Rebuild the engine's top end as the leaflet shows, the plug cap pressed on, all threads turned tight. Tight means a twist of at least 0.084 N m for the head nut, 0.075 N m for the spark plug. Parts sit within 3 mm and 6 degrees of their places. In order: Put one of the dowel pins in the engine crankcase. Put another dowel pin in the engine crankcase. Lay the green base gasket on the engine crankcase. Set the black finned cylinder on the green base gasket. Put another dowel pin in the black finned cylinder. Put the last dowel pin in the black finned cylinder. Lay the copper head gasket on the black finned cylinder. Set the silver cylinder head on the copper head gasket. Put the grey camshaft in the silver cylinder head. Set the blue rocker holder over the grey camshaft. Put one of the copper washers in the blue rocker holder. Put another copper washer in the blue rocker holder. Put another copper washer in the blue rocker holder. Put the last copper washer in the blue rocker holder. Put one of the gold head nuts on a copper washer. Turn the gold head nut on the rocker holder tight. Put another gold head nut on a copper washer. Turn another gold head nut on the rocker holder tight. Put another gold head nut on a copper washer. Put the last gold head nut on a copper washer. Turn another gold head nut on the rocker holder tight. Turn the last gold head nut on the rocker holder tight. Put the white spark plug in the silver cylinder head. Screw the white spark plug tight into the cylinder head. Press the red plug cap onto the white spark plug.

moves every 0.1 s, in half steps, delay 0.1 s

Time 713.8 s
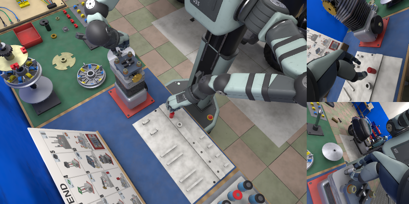C561 R473659391500600500547500588009t512524604i513555605m505537562r492534555e492587428 L528700354500600501599500513016t513480604i513441606m505463563r492466555e601611323

hold
hold
hold
Ri500499500
Rt500503500i500496500
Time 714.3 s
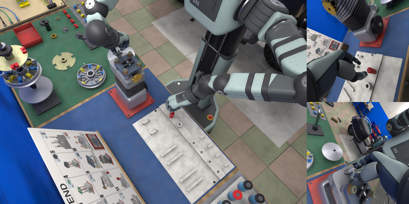C561 R473659391500600500548500588009t512524604i513555605m505537562r492534555e492587428 L528700354500600501599500513016t513480604i513441606m505463563r492466555e601611323

Rt500504500i500495500
Ri500495500
R501498503t500503500i500495500
Ri501497499
Rt501506498i501494497m500500498r500501498
